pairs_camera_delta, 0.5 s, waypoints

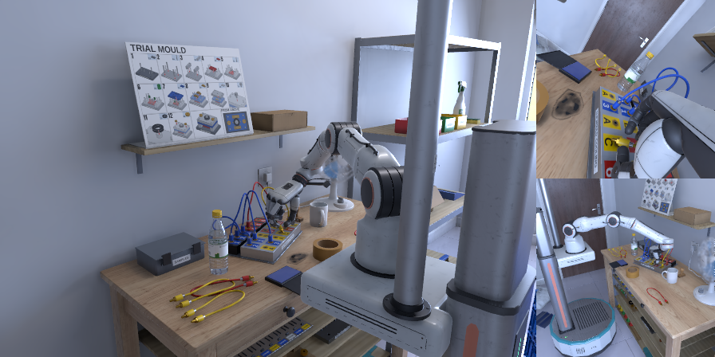R 49 195 1570, -17 97 15, -74 -3 -67, 13, tips 25 42 155, 25 91 157, 8 62 105, -14 57 94, -31 56 84. Base. Camera 641, 0 -97 -25

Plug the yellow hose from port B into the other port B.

position x=-4 y=+7 z=+5 rotation rx=+0.3 ry=+0.1 rz=+0.1 grip=+1 thumb thumb_x=+0 thumb_y=-1 thumb_z=+0 index index_x=-1 index_y=+0 index_z=+0 middle middle_x=+0 middle_y=+0 middle_z=+0 ring ring_x=+0 ring_y=+0 ring_z=+1 little little_x=+0 little_y=+0 little_z=+0 | base forward=+0 left=+0 turn_left=+0.0
